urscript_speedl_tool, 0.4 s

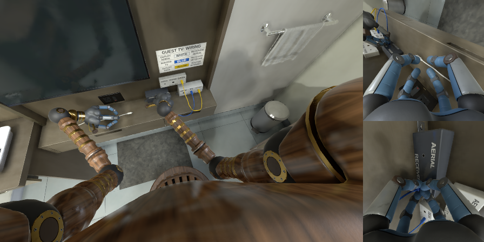R -133 819 604, -14 65 75, 59 -55 59, 2, tips 0 -17 175, 6 -4 169, -4 5 169, -19 4 177. L -446 801 434, 62 71 35, -8 50 -86, 32, tips 0 26 179, 25 0 178, 0 -26 179, -26 0 179. Base. Camera 870, 0 89 45, 100 0 0

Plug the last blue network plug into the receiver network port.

speedl(in_tool([0.011, 0.008, 0.015, 0.00, -0.01, 0.01]), a=5) # right
rq_move(255) # right
set_thumb([0.000, 0.000, 0.000]) # right
set_index([0.000, 0.000, 0.000]) # right
set_middle([0.000, 0.000, 0.000]) # right
set_ring([0.001, 0.003, 0.000]) # right
speedl(in_tool([0.001, 0.000, 0.000, 0.00, 0.00, 0.00]), a=5) # left
rq_move(212) # left
set_thumb([0.000, 0.000, 0.000]) # left
set_index([0.000, 0.000, 0.000]) # left
set_middle([0.000, 0.000, 0.000]) # left
set_ring([0.000, 0.000, 0.000]) # left
set_base([0.000, 0.000, 0.000])
